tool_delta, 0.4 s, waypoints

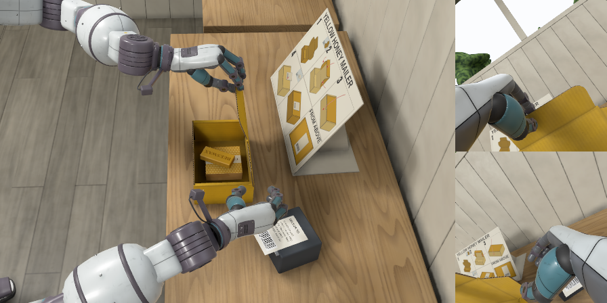R 87 1017 801, 11 42 90, 99 0 -12, 47, tips 22 24 153, 29 92 155, 6 92 155. L 35 912 1060, 69 73 4, -73 69 -4, 0, tips 22 -49 152, 30 -67 155, 6 -68 154. Base. Camera 1197, 1 74 68, 100 -2 0

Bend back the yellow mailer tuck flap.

R499501501500500500501t500499500i500501500 L500528513536500500501t501489497i499513496m500505498 B500500500
